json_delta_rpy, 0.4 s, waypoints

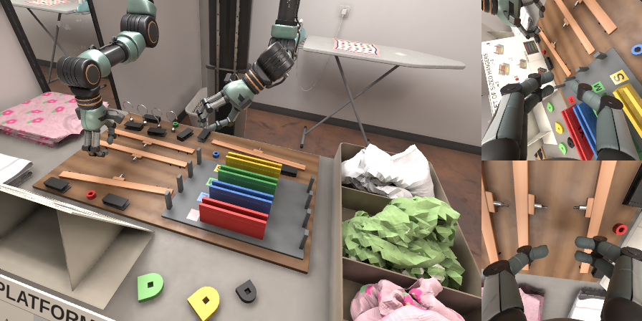R 556 -219 906, 0 0 -100, 99 13 0, 36, tips 0 -27 129, 12 26 130, -12 26 130. L 512 89 1026, 31 -65 -69, -51 50 -70, 23, tips 0 21 145, 12 -20 146, -12 -20 146. Base. Camera 1075 270 1397, -76 -11 -64, -20 98 6

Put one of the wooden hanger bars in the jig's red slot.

{"right": {"position": {"x": 1.8, "y": 0.7, "z": -1.1}, "rotation": {"roll": 0.0, "pitch": 0.3, "yaw": 0.0}, "thumb": {"thumb_x": 0.0, "thumb_y": -0.3, "thumb_z": -0.1}, "index": {"index_x": 0.0, "index_y": 0.6, "index_z": 0.2}, "middle": {"middle_x": 0.0, "middle_y": 0.6, "middle_z": 0.2}}, "left": {"position": {"x": 1.8, "y": 0.3, "z": -1.1}, "rotation": {"roll": -0.1, "pitch": 0.1, "yaw": -0.1}, "thumb": {"thumb_x": 0.0, "thumb_y": 0.3, "thumb_z": 0.1}, "index": {"index_x": 0.0, "index_y": -0.4, "index_z": 0.1}, "middle": {"middle_x": 0.0, "middle_y": -0.4, "middle_z": 0.1}}, "base": {"forward": 81.6, "left": 21.8, "turn_left": -4.7}}
